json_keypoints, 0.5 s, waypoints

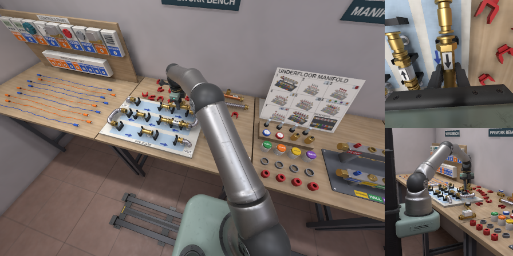R 581 417 85, 0 -5 -100, 100 0 0, 25. Base. Camera 3 170 708, 57 16 -81, 27 -96 0
{"arm": {"points": [582.0, 422.6, 204.4, 558.8, 417.1, 84.6, 604.2, 417.2, 84.4]}, "base": [0.0, 0.0, 0.000]}

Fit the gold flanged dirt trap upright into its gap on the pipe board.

{"arm": {"points": [580.8, 421.1, 198.9, 570.9, 420.1, 78.8, 591.4, 420.2, 78.9]}}
